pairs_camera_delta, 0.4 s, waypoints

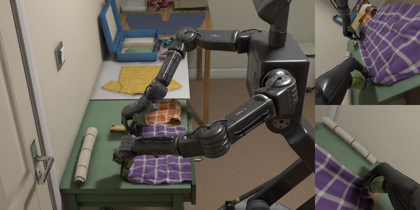R -124 106 1862, -12 86 49, -99 -8 -10, 0, tips 16 43 125, 26 51 126, 3 45 124, -10 43 56, -22 42 51. L -127 254 1618, -23 85 48, 5 50 -86, 0, tips 15 -39 125, 26 -49 125, 8 -50 126, -10 -43 55, -22 -42 51. Base. Camera 1828, -3 -87 -50

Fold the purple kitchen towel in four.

R: position x=-20 y=+7 z=+8 rotation rx=+0.2 ry=-0.9 rz=+1.5 thumb thumb_x=+1 thumb_y=+20 thumb_z=-8 index index_x=-6 index_y=-12 index_z=-5 middle middle_x=+2 middle_y=-7 middle_z=-4 ring ring_x=-1 ring_y=+0 ring_z=+0 little little_x=+1 little_y=+0 little_z=+0 | L: position x=-21 y=+8 z=+3 rotation rx=-0.4 ry=-1.4 rz=+0.9 thumb thumb_x=+2 thumb_y=-24 thumb_z=-9 index index_x=-5 index_y=+12 index_z=-5 middle middle_x=-3 middle_y=+11 middle_z=-6 ring ring_x=+0 ring_y=+0 ring_z=+0 little little_x=+1 little_y=+1 little_z=+0 | base forward=+0 left=+0 turn_left=+0.0
